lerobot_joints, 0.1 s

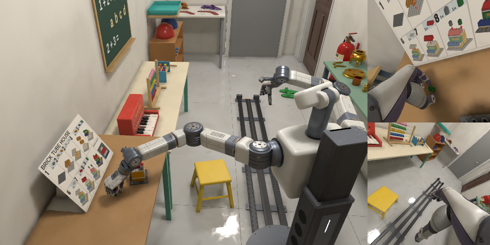R joints 100 22 -74 98 -114 99 -109, 563 -26 234, 0 0 -100, 100 0 0, 96, tips 15 -12 123, 21 106 124, 4 106 125, -13 107 122, -28 104 102. L joints 83 39 94 73 -78 -52 -11, 209 864 21, 0 0 -100, 22 -97 0, 16, tips 15 -26 124, 15 -69 125, 6 -44 74, -10 -41 66, -22 -39 59. Torso joints 499. Base. Camera -811 693 1076, 82 -14 -56, -18 -98 -2
{"right_j1.pos": 100.5, "right_j2.pos": 22.0, "right_j3.pos": -73.6, "right_j4.pos": 98.2, "right_j5.pos": -113.6, "right_j6.pos": 98.6, "right_j7.pos": -109.2, "right_grip.pos": 100, "right_thumb_x.pos": 14.9, "right_thumb_y.pos": -12.0, "right_thumb_z.pos": 123.1, "right_index_x.pos": 21.1, "right_index_y.pos": 105.6, "right_index_z.pos": 124.2, "right_middle_x.pos": 3.9, "right_middle_y.pos": 106.3, "right_middle_z.pos": 125.3, "right_ring_x.pos": -12.5, "right_ring_y.pos": 106.7, "right_ring_z.pos": 121.6, "right_little_x.pos": -28.1, "right_little_y.pos": 104.4, "right_little_z.pos": 102.2, "left_j1.pos": 82.6, "left_j2.pos": 39.0, "left_j3.pos": 94.3, "left_j4.pos": 72.6, "left_j5.pos": -77.8, "left_j6.pos": -52.1, "left_j7.pos": -11.3, "left_grip.pos": 16, "left_thumb_x.pos": 15.2, "left_thumb_y.pos": -25.5, "left_thumb_z.pos": 124.1, "left_index_x.pos": 15.5, "left_index_y.pos": -68.7, "left_index_z.pos": 125.3, "left_middle_x.pos": 5.8, "left_middle_y.pos": -43.6, "left_middle_z.pos": 74.5, "left_ring_x.pos": -9.9, "left_ring_y.pos": -40.8, "left_ring_z.pos": 65.5, "left_little_x.pos": -21.7, "left_little_y.pos": -39.4, "left_little_z.pos": 59.3, "t1.pos": 499.2, "forward.pos": 0.0, "left.pos": 0.0, "turn_left.pos": 0.0}

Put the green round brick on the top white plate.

{"right_j1.pos": 100.5, "right_j2.pos": 22.0, "right_j3.pos": -73.6, "right_j4.pos": 98.2, "right_j5.pos": -113.6, "right_j6.pos": 98.6, "right_j7.pos": -109.2, "right_grip.pos": 100, "right_thumb_x.pos": 14.9, "right_thumb_y.pos": -12.0, "right_thumb_z.pos": 123.1, "right_index_x.pos": 21.1, "right_index_y.pos": 105.6, "right_index_z.pos": 124.3, "right_middle_x.pos": 3.9, "right_middle_y.pos": 106.3, "right_middle_z.pos": 125.3, "right_ring_x.pos": -12.6, "right_ring_y.pos": 106.7, "right_ring_z.pos": 121.6, "right_little_x.pos": -28.2, "right_little_y.pos": 104.3, "right_little_z.pos": 102.2, "left_j1.pos": 82.7, "left_j2.pos": 39.0, "left_j3.pos": 94.2, "left_j4.pos": 72.6, "left_j5.pos": -77.9, "left_j6.pos": -52.1, "left_j7.pos": -11.3, "left_grip.pos": 10, "left_thumb_x.pos": 15.3, "left_thumb_y.pos": -29.5, "left_thumb_z.pos": 124.1, "left_index_x.pos": 15.5, "left_index_y.pos": -64.6, "left_index_z.pos": 125.3, "left_middle_x.pos": 5.7, "left_middle_y.pos": -43.8, "left_middle_z.pos": 74.8, "left_ring_x.pos": -9.9, "left_ring_y.pos": -40.8, "left_ring_z.pos": 65.1, "left_little_x.pos": -20.9, "left_little_y.pos": -38.9, "left_little_z.pos": 59.6, "t1.pos": 499.2, "forward.pos": 0.2, "left.pos": -0.1, "turn_left.pos": 0.0}
